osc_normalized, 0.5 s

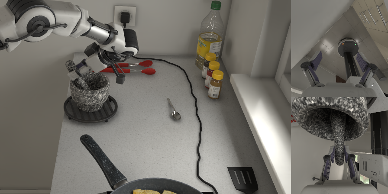R 628 -246 147, -27 71 -65, -88 -45 -14, 26. L 564 248 304, 0 0 -100, 0 -100 0, 96. Camera -113 -1137 834, 65 52 -56, 66 -75 7

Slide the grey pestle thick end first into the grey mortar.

[0.010, -0.015, 0.017, 0.000, 0.000, 0.000, -0.15, 0.000, 0.000, 0.000, 0.000, 0.000, 0.000, -1.00]
